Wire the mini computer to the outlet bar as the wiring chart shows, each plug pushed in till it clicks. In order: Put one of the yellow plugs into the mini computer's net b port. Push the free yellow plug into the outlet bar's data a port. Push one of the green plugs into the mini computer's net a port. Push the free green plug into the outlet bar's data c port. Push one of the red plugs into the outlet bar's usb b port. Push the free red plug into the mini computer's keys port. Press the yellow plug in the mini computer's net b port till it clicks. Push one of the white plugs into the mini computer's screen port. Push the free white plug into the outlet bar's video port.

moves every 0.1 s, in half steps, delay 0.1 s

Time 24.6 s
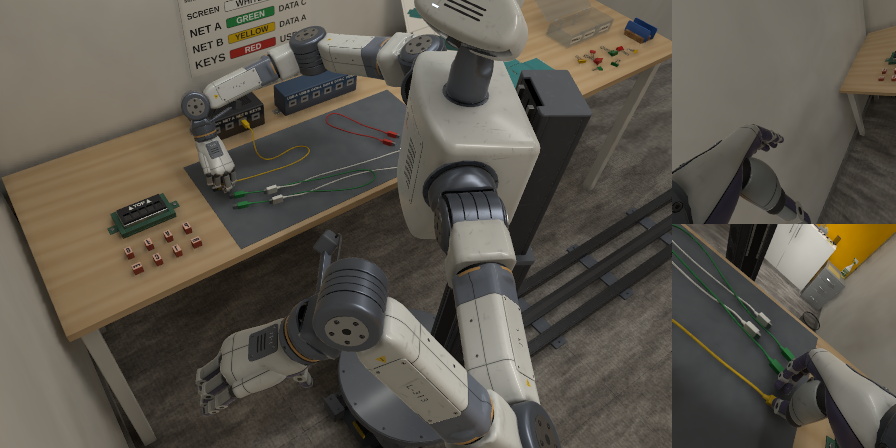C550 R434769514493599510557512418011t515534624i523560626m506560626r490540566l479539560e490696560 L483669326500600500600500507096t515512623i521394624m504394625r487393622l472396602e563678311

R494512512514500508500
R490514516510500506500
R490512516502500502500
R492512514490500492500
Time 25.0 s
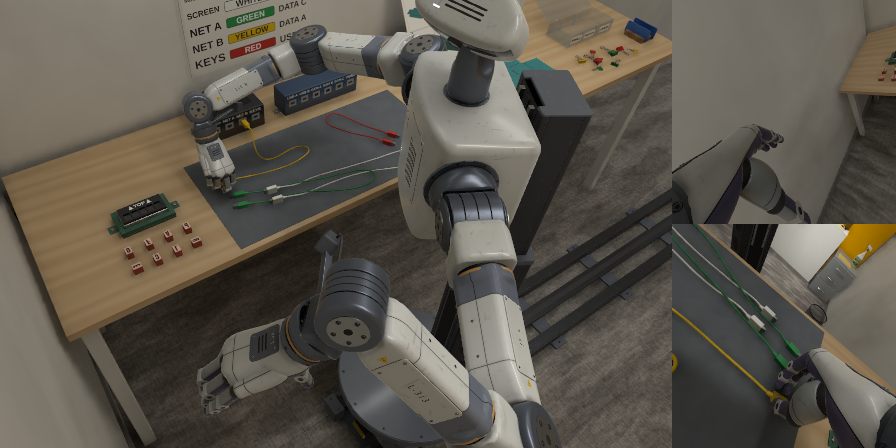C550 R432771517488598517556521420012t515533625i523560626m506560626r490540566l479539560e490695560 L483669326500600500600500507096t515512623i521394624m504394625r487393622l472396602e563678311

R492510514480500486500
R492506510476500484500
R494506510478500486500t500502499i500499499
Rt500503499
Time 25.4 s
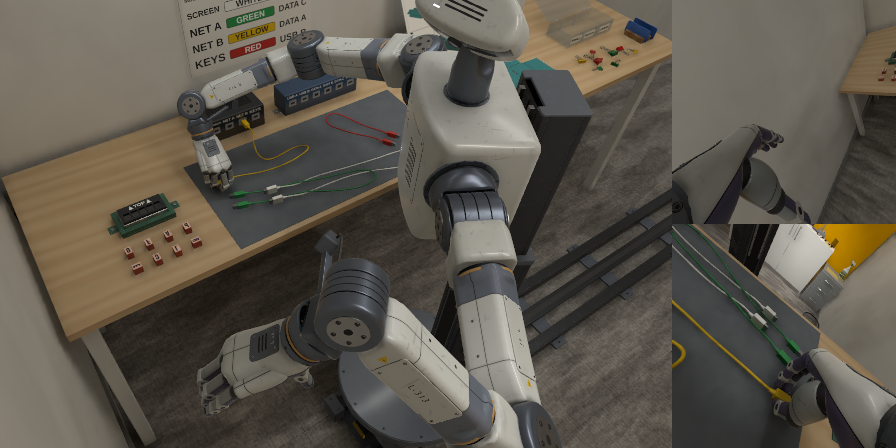C550 R431772519498600504557504418013t515532625i523561626m506560626r490540566l479539560e487698555 L483669326500600500600500507096t515512623i521394624m504394625r487393622l472396602e563678311

hold
R500502500500500500500
Rt500505499i500498499m500497499
Rt501514496i499494498m500493497r500500498l500500498
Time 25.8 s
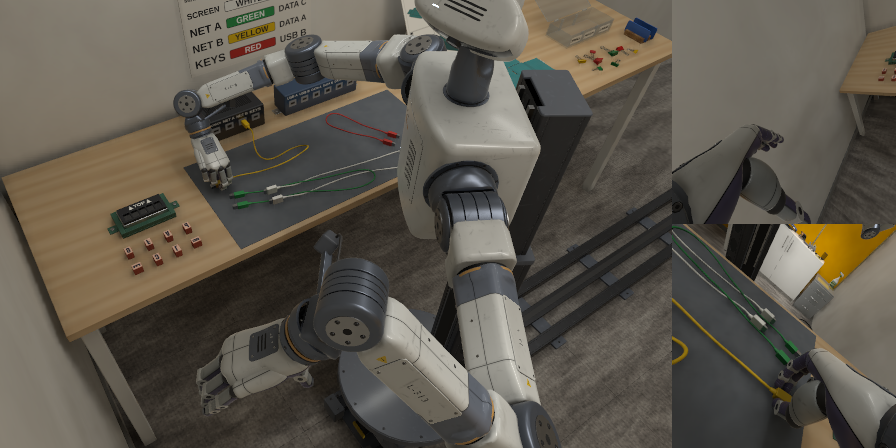C550 R430772519500600500557500418012t515533624i524560625m506560625r490540566l479539560e487699554 L483669326500600500600500507096t515512623i521394624m504394625r487393622l472396602e563678311

Rt503523491i498489496m499489495r500500497
Rt503526489i498488496m499488494l501500497
Rr500500497
Ri498488496r500500497l501501497
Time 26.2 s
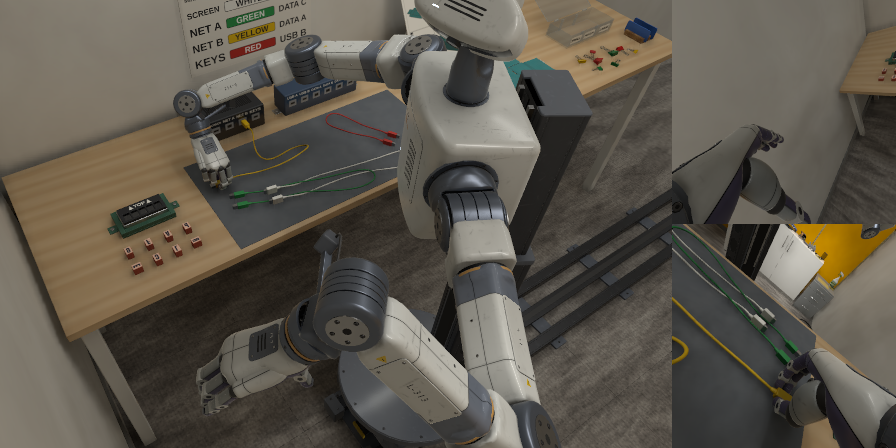C550 R430772519500600500557501418008t515536624i523559625m506559625r490540563l479539557e487699554 L483669326500600500600500507096t515512623i521394624m504394625r487393622l472396602e563678311

hold
Rr500500497l500500498
Rl500500498
R500498500r500501497l500500498
R502484502500502500500
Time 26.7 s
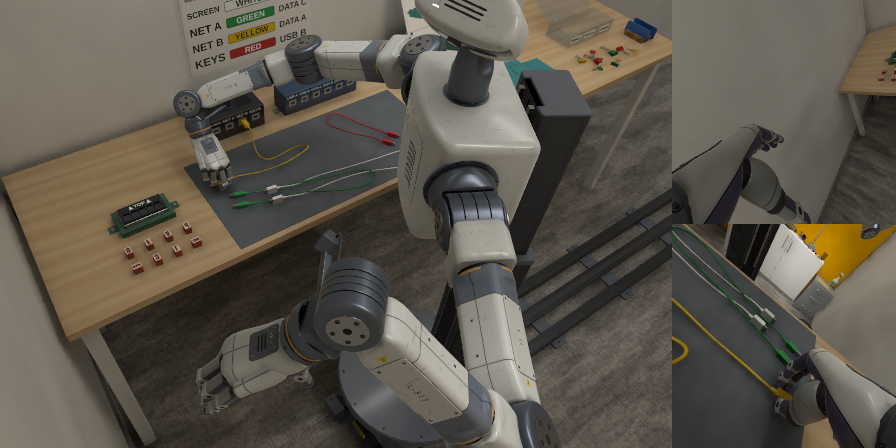C550 R430772519500600500557500418008t515536624i523559625m506559625r490540559l479540554e487699554 L483669326500600500600500507096t515512623i521394624m504394625r487393622l472396602e563678311

R504464506500508500500r500501498l500501498
R520446522500522500500
R537440543500536500500
R559448565500548500500r500501499l500501499
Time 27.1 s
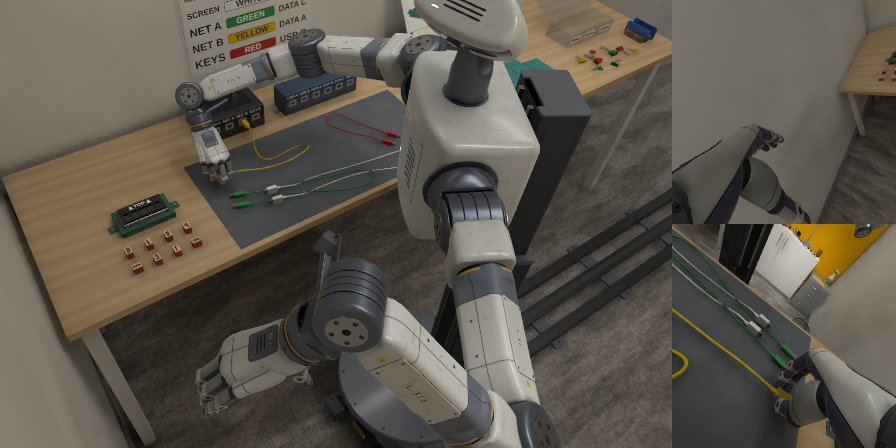C550 R433764522500600501548501412008t515536624i523559625m506559625r490541557l478541552e495694566 L483669326500600500600500507096t515512623i521394624m504394625r487393622l472396602e563678311

R571464577498552500500
R578478585498554500500
R580484589498556500500t502524490r499501499
R580488587498556500500
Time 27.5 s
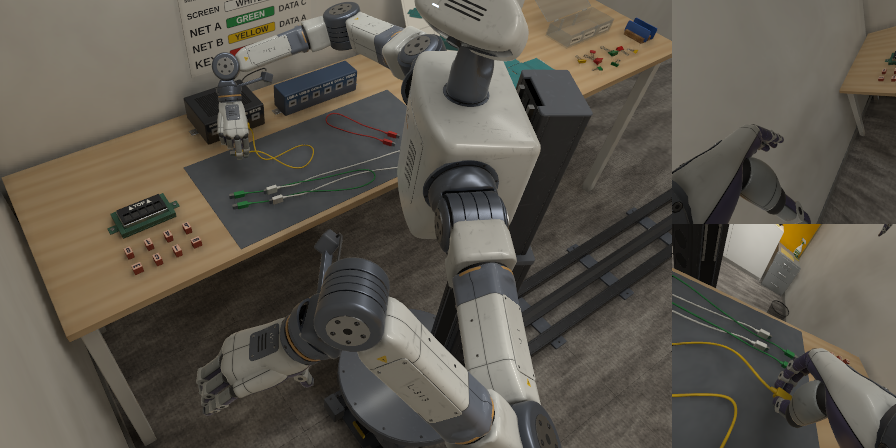C550 R450757541499600501506501400008t515536624i523559625m506559625r490542556l478542551e520685585 L483669326500600500600500507096t515512623i521394624m504394625r487393622l472396602e563678311

R578492587500554500500
R578496587500554500500
R578498587500554500500
R578500587498554500500
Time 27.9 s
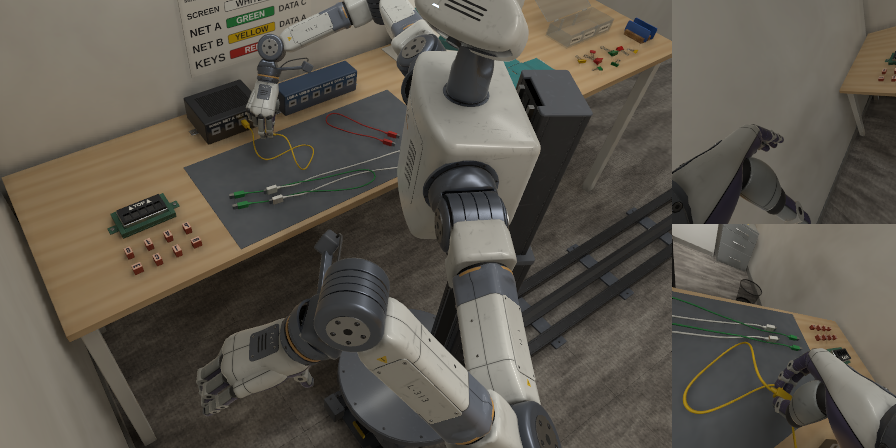C550 R465756557500600501471501404008t515536624i523559625m506559625r490543556l478542551e543670593 L483669326500600500600500507096t515512623i521394624m504394625r487393622l472396602e563678311

R578500589498554500500
R574500589500552500500e576444495
R574502589500552500500
R563506583500548500500
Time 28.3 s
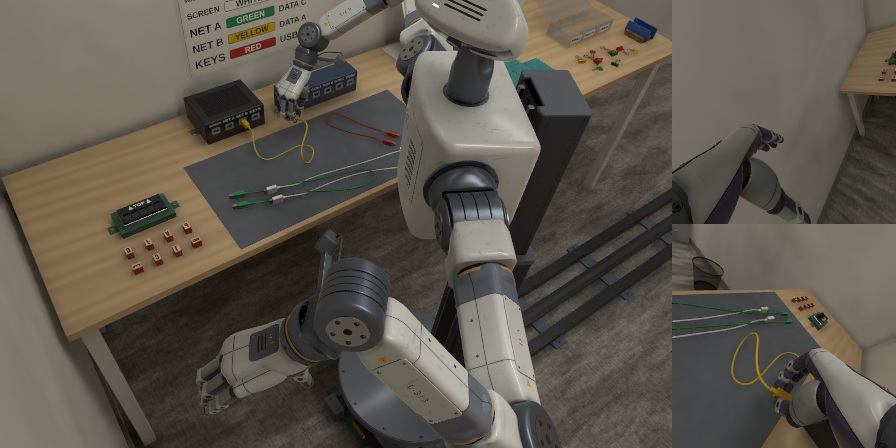C550 R481755576500600500436500423008t515536624i523559625m506559625r490543556l478542551e560657592 L483669326500600500600500507096t515512623i521394624m504394625r487393622l472396602e563678311

R553510575500542498500
R529510559500528500500
R511510540502512500500
R502508520
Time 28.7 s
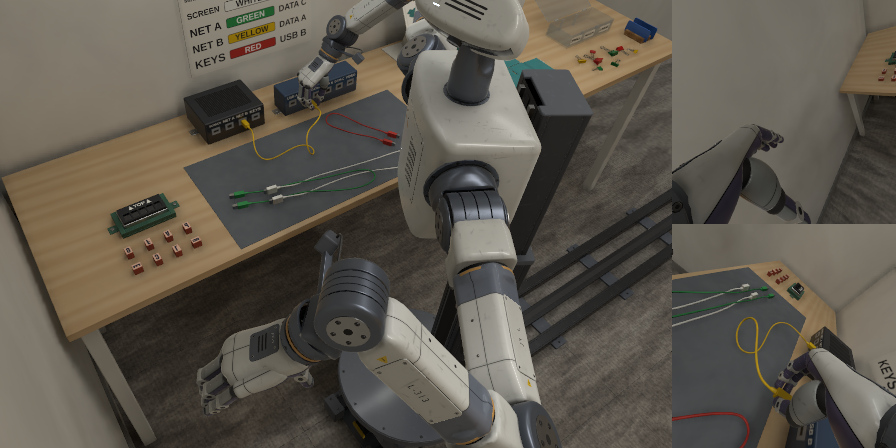C550 R491757591499600500418500443008t515536624i523559625m506559625r490543556l478542551e566654591 L483669326500600500600500507096t515512623i521394624m504394625r487393622l472396602e563678311

hold
R500500500500500500500
hold
hold
R517510528496498504500
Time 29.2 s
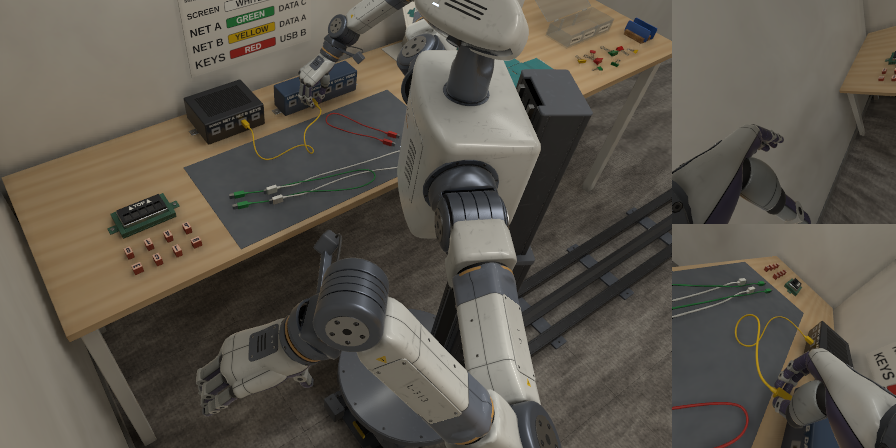C550 R491758592500600500418500443008t515536624i523559625m506559625r490543556l478542551e565655591 L483669326500600500600500507096t515512623i521394624m504394625r487393622l472396602e563678311

R535520557492494508500
R533524557
R521522540496498502500
R508516524
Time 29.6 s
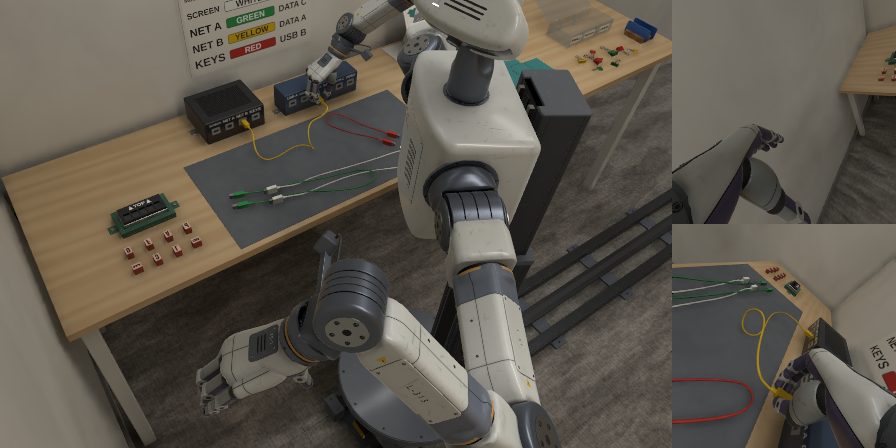C550 R496762601496600496420495441008t515536624i523559625m506559625r490543556l478542551e566659592 L483669326500600500600500507096t515512623i521394624m504394625r487393622l472396602e563678311

R500510516
R496504512
R496502508
R496500506t501523490i498487495m500489495e502506500
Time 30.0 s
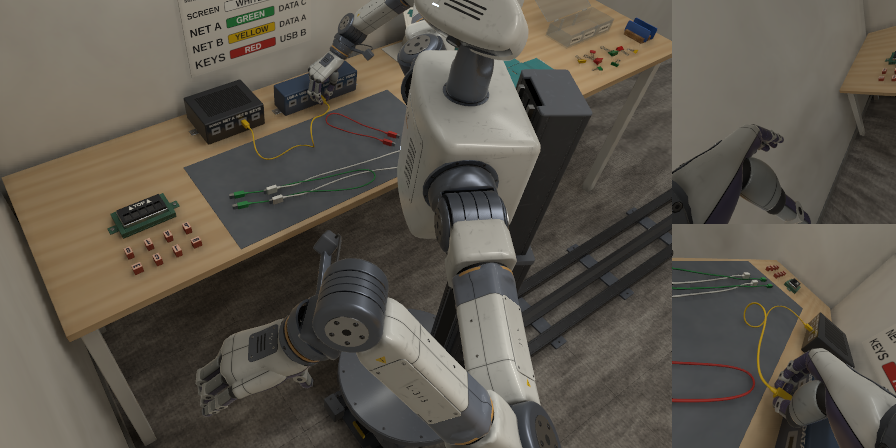C550 R496764605496600496420495441008t515536624i523559625m506559625r490543556l478542551e564661592 L483669326500600500600500507096t515512623i521394624m504394625r487393622l472396602e563678311

R496500506
R496500506
R496502506
R496500510
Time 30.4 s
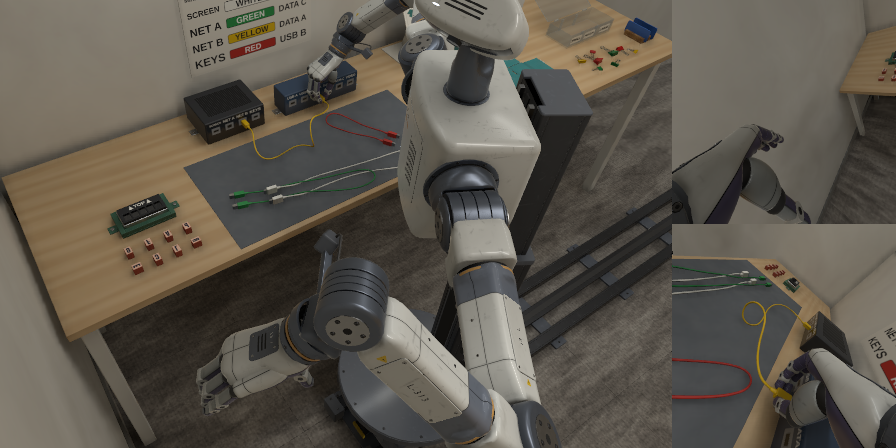C550 R496764606496600496420495441008t515536624i523559625m507559625r490543556l478542551e563662592 L483669326500600500600500507096t515512623i521394624m504394625r487393622l472396602e563678311

R496500510500498500500
hold
hold
hold
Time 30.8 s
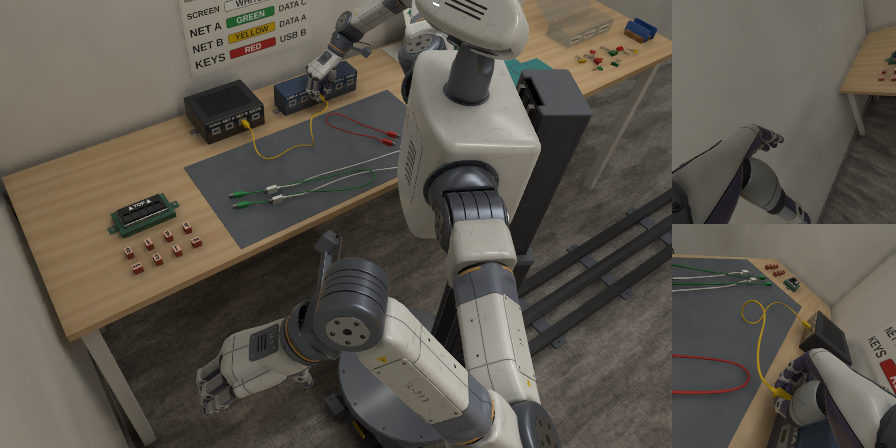C550 R495764607497600496420495440008t514536623i523559625m507559625r490543556l478542551e562662592 L483669326500600500600500507096t515512623i521394624m504394625r487393622l472396602e563678311

R496500508
R494500514500498500500
R492500518502496500500
R492500520502496502500
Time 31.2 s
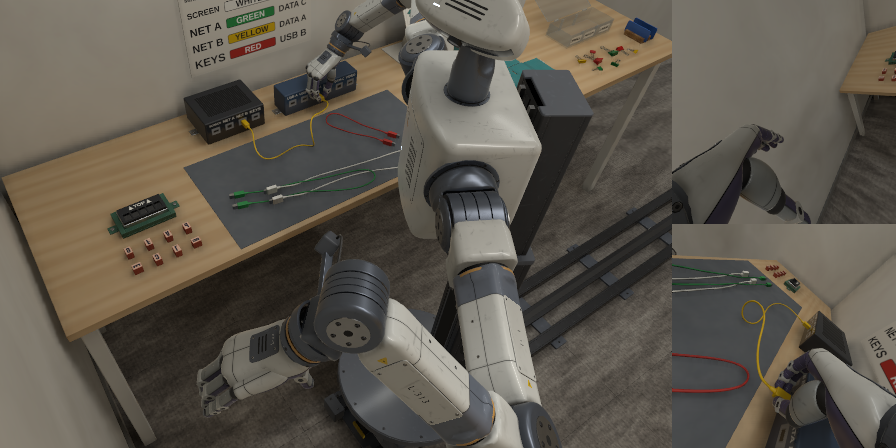C550 R495764608497600495422495438008t516536624i523559625m507559625r490543556l478542551e561663593 L483669325500600500600500507096t515512623i521394624m504394625r487393622l472396602e563678311

R492500520
R492500520
R494500516502500500500
R496502510t499522491m498487494
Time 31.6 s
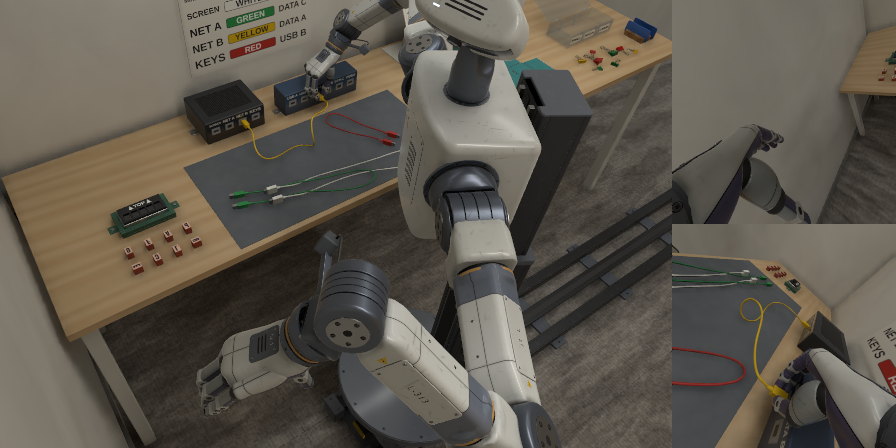C550 R494764610496600495423494437008t517537623i523560625m507560625r490543556l478542551e559664593 L483669326500600500600500507096t515512623i521394624m504394625r487393622l472396602e563678311

hold
R498500510
hold
hold
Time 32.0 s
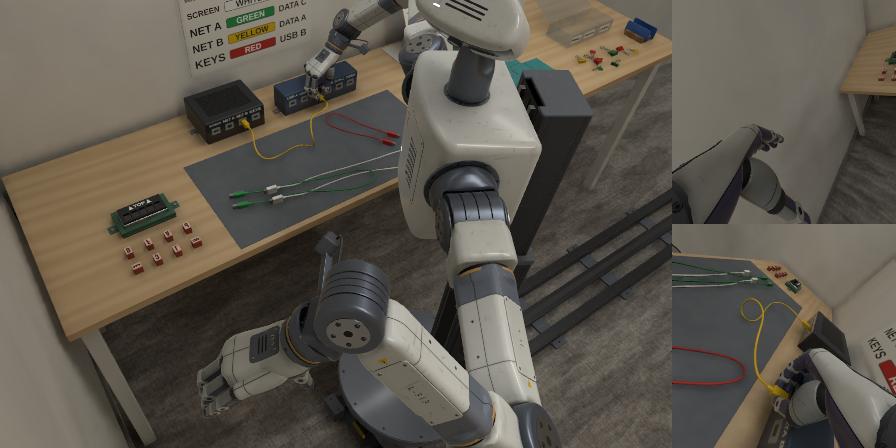C550 R494764610496600496423494437008t517537623i523560625m506560625r490543556l478542551e559664593 L483669326500600500600500507096t515512623i521394624m504394625r487393622l472396602e563678311

R498500506502504500500
R498500502502508500500
R500500496500510500500
R500500494500508500500
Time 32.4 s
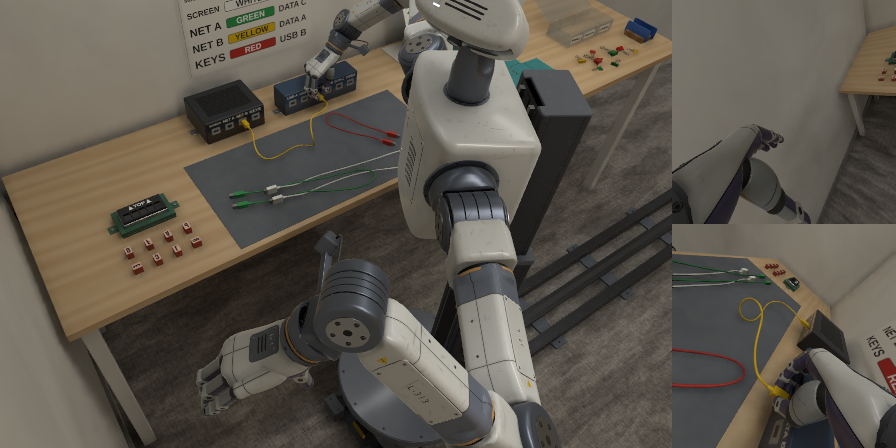C550 R494764609496600496420495440008t515536624i522559625m506559625r490543556l478542551e561663593 L483669326500600500600500507096t515512623i521394624m504394625r487393622l472396602e563678311

hold
R500500496500502500500
hold
hold
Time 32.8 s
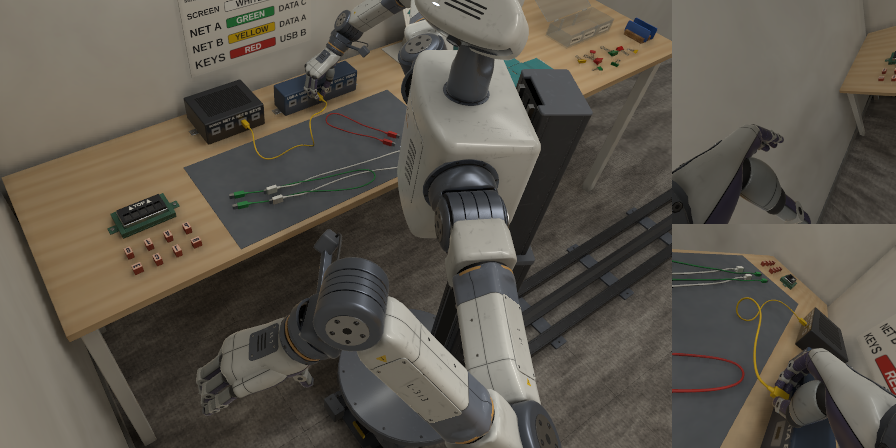C550 R494764609496600497419495442008t515536624i522559625m506559625r490543556l478542551e561663593 L483669326500600500600500507096t515512623i521394624m504394625r487393622l472396602e563678311

Rt500517494i499491497m500491496
Rt500506498i500497499m500497499
Rt500499500i500501500m500501500
Rt500497500i500503500m500503500
Rt500496500i500505500m500505500
hold
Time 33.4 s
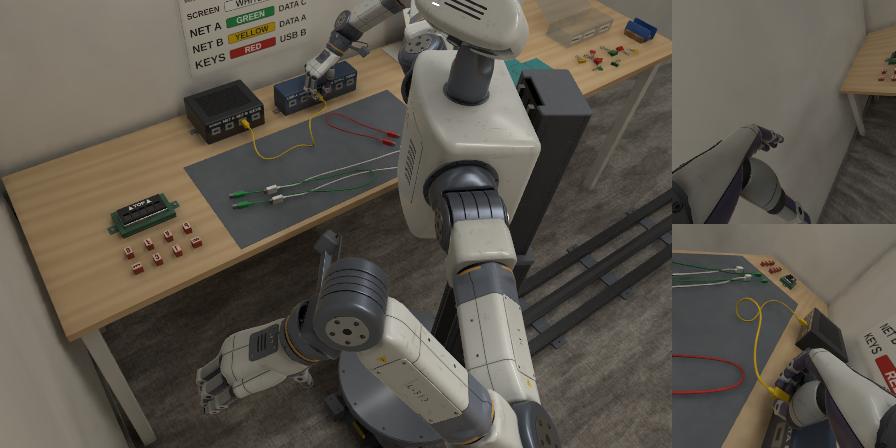C550 R494764609496600496419495442015t514532624i522562625m506562625r490543556l478542551e561663592 L483669326500600500600500507096t515512623i521394624m504394625r487393622l472396602e563678311

Ri500501500r500500501
Rt500498500i501500500r500497503l500500503
R500498500i501500500r500498506l501498505
R502482498i501501500r500499504l501497505
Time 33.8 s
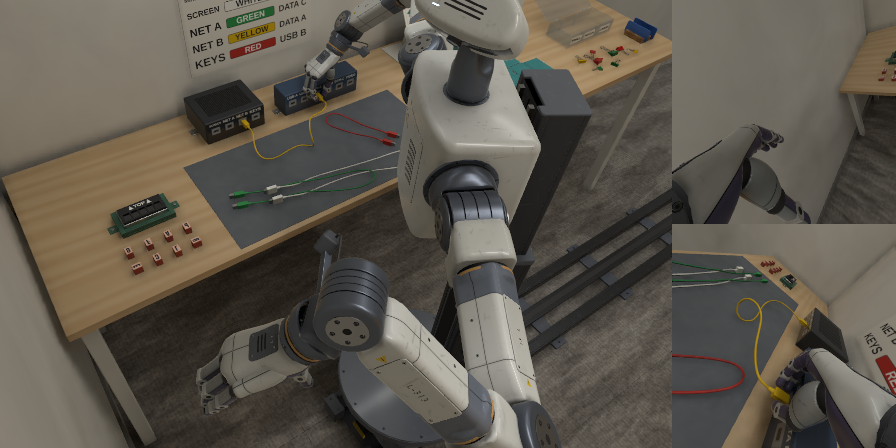C550 R494764609496600496419495442019t514530624i523564625m506565626r490540559l478541554e561663592 L483669326500600500600500507096t515512623i521394624m504394625r487393622l472396602e563678311

R504466494r500500503l501498504
R508468480504498496500r500500502l500500503
R511480464508496492500t501504500i500496500m500495499r500500505l500500503
R503486442506488494500
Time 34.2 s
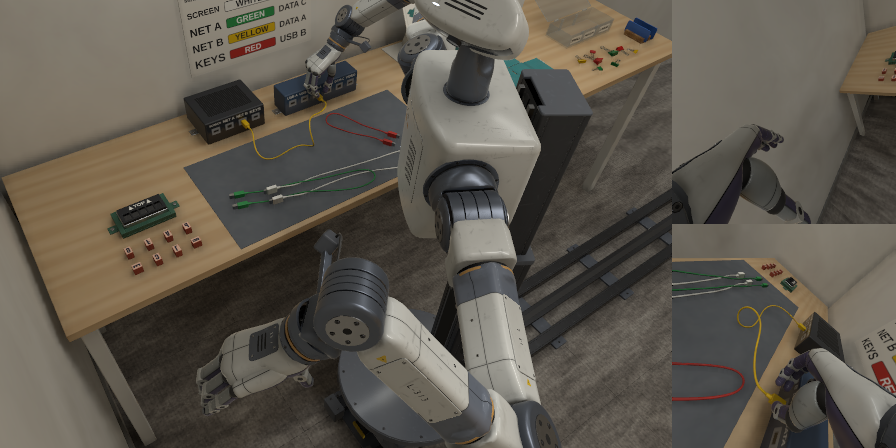C550 R495758605499600499420499441019t514530624i524564625m506564625r490540563l478540558e566657591 L483669326500600500600500507096t515512623i521394624m504394625r487393622l472396602e563678311

R491488422502478498500i500496500m500496500e508486496
R478490406500470500500i500499500m500499500e496496500
R466494397500468500500t501508498i499496499m500496499r500500498l501500499e480502504
R460496393498466500500t500501500i500499500m500499500r501500500l501500500e470506505
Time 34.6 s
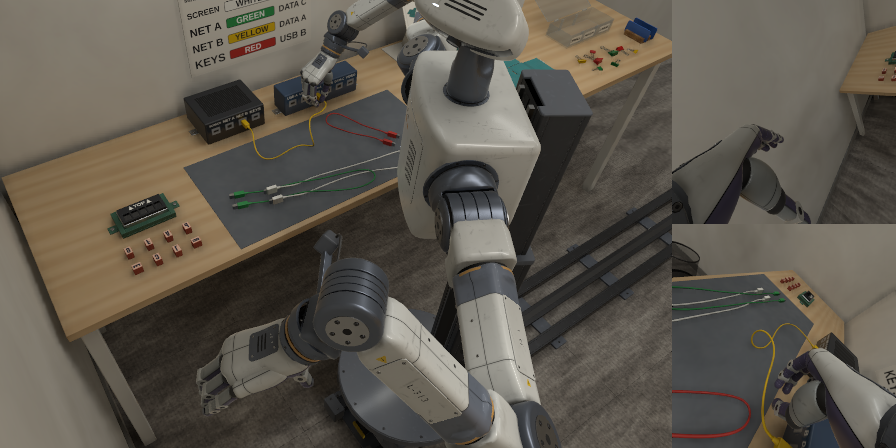C550 R491756586500600501433500426010t515534624i523560625m506559625r490540566l478539559e565656591 L483669326500600500600500507096t515512623i521394624m504394625r487393622l472396602e563678311

R456498397498466500500t500506498i500496499m500496499r500500498l501500499e460518507
R454498399500466500500t500498500i500501500m500500501r500500501l500500501
R454498399500468500500t499497501m500502500
R452500399498468500500i500502501m500503501
